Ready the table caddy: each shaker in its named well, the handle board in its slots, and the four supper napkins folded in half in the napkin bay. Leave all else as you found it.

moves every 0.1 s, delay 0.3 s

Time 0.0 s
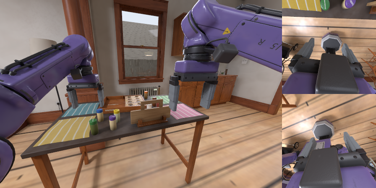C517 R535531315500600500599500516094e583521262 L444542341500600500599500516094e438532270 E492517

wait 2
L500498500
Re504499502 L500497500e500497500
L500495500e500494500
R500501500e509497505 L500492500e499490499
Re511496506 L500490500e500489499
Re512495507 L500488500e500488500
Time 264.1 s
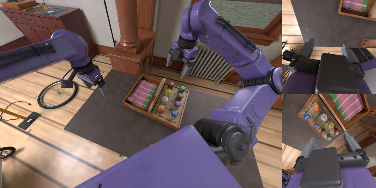C555 R544582343500600500445500584094e611564307 L445592319500600500589500454094e395536251 E475555

hold
hold
hold
hold
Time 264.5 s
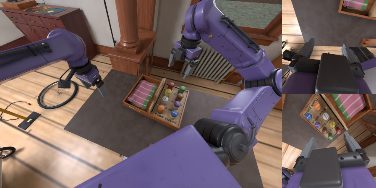C555 R545582342500600500446500584094e611564307 L445592318500600500589500454094e395536251 E475555

hold
hold
hold
hold
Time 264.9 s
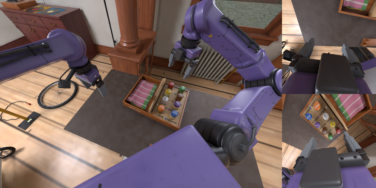C555 R545582342500600500446500584094e611564307 L445592318500600500589500454094e395536251 E475555

hold
hold
hold
hold
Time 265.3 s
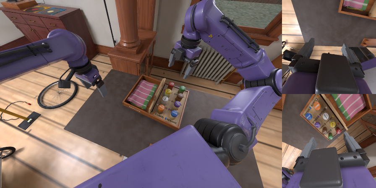C555 R545582343500600500446500584094e611564307 L445592318500600500589500454094e395536251 E475555

done
